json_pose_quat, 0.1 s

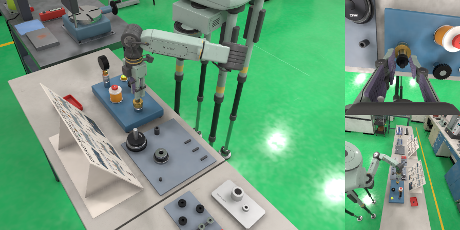R 585 35 142, 0 0 -100, -12 -99 0, 28. Base. Camera 1191 740 908, -55 -46 -70, -66 75 2
{"arm": {"position": [0.585, 0.035, 0.142], "rotation": [0.000, -0.998, 0.059, 0.001], "gripper": 0.028}, "base": [0.000, 0.000, 0.000]}

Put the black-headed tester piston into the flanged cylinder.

{"arm": {"gripper": 0.034}}
